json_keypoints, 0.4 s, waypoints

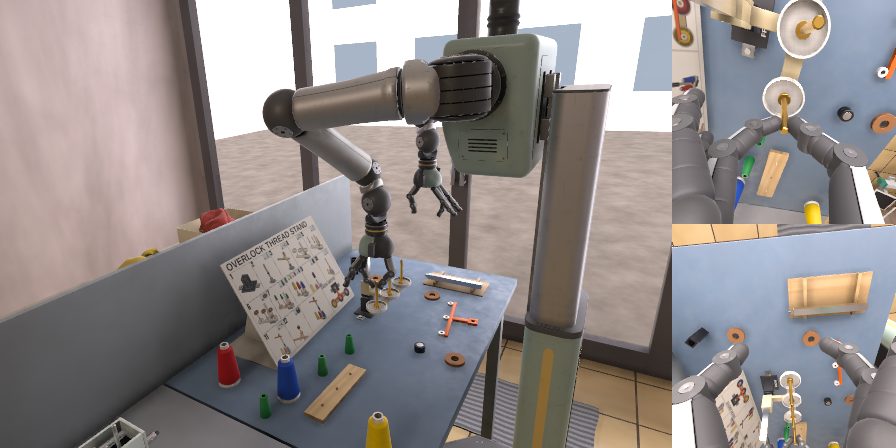R 324 -303 247, 0 0 -100, -100 0 0, 69, tips 0 -44 145, 23 103 129, 0 43 147, -23 100 132. L 321 82 153, 1 0 -100, -98 -18 -1, 4, tips 0 12 145, 23 -80 145, 0 -9 146, -23 -80 144. Base. Camera -169 1039 701, 51 -80 -33, -85 -52 -5
{"right": {"points": [324.0, -302.5, 367.1, 368.2, -302.6, 246.9, 279.0, -302.7, 247.2], "thumb": [0.0, -44.4, 144.8], "index": [23.0, 102.5, 129.3], "middle": [0.0, 42.5, 146.7], "ring": [-23.0, 99.9, 131.6]}, "left": {"points": [319.4, 81.7, 272.8, 309.5, 79.8, 152.7, 332.7, 84.0, 153.0], "thumb": [0.0, 11.8, 144.6], "index": [23.0, -79.8, 144.6], "middle": [0.0, -9.5, 145.8], "ring": [-23.0, -79.9, 144.5]}, "base": [0.0, 0.0, 0.000]}

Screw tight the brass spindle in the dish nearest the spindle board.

{"right": {"points": [324.2, -302.6, 366.9, 368.3, -302.8, 246.7, 279.1, -302.9, 247.1], "thumb": [0.0, -44.0, 144.8], "index": [23.0, 102.0, 129.6], "ring": [-23.0, 103.1, 128.5]}, "left": {"points": [320.1, 82.6, 273.1, 310.6, 74.5, 153.0, 333.3, 89.1, 153.3], "thumb": [0.0, 14.2, 143.8], "index": [23.0, -79.4, 144.8], "middle": [0.0, -11.1, 145.1], "ring": [-23.0, -79.5, 144.7]}}
